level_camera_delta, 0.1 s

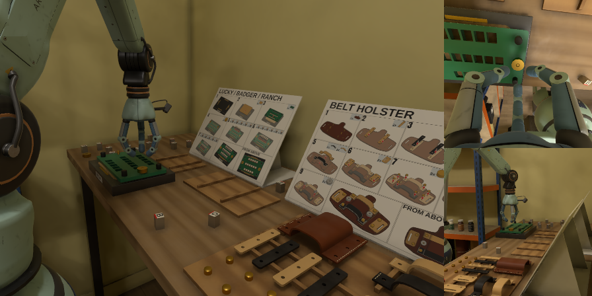R -224 227 757, 0 100 -1, 22 0 -98, 33, tips 0 -25 147, 21 12 147, -21 12 146. Base. Camera 337, 1 27 96, 100 -3 0

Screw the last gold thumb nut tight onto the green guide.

R500500500500500500501t500500499i500500500m500500500 B502502500
